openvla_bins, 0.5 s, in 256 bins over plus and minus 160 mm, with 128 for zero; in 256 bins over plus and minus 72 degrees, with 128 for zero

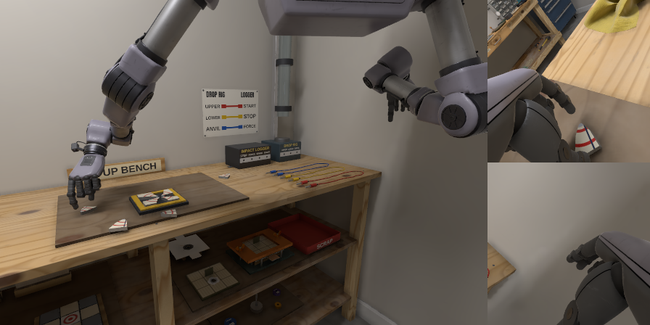R 552 -179 949, 18 88 43, 65 -44 62, 96, tips 15 -12 123, 26 105 124, 5 106 125, -16 106 122, -40 102 103. L -479 114 786, 0 98 21, -3 -21 98, 33, tips 15 -13 125, 23 -80 126, 5 -43 74, -11 -40 66, -27 -38 59. Base. Camera 338, 0 -97 -23

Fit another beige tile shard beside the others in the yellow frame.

128 128 128 128 128 128 255 128 128 128 128 128 128 128 128 128 128 128 128 128 128 128 129 145 132 128 127 128 89 128 128 128 128 128 128 128 128 128 128 128 128 128 128 128 128 128 128
